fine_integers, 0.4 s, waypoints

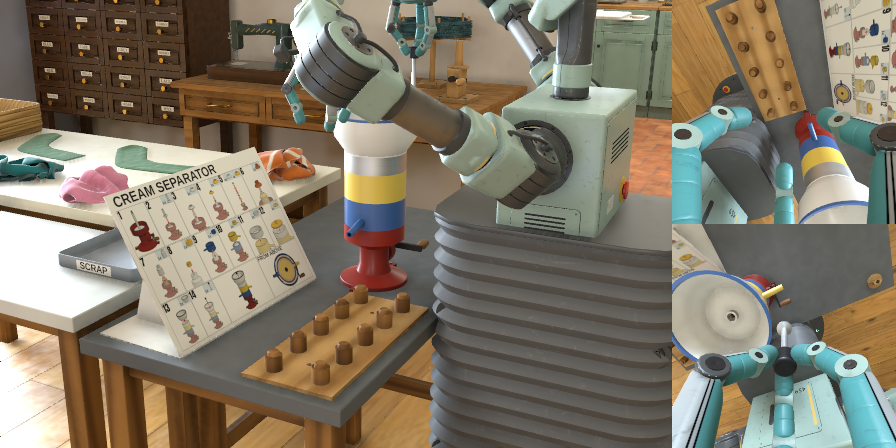R 365 -105 457, -1 0 -100, -81 -58 1, 15, tips 0 -15 146, 14 8 146, -14 8 146. L 371 257 382, 0 0 -100, 98 19 0, 67, tips 0 42 146, 36 -21 146, -36 -21 147. Base. Camera -326 1525 675, 45 -84 -32, -88 -47 0
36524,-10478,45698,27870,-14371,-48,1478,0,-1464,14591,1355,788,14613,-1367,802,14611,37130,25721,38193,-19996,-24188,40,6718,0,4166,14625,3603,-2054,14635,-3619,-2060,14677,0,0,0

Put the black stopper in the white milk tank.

39317,-1824,48688,27912,-14395,5,15,0,473,13481,-1237,-653,12803,1226,-646,12803,37125,25778,38181,-19998,-24193,53,6768,0,4190,14628,3629,-2021,14640,-3654,-2118,14682,-9,14,-3
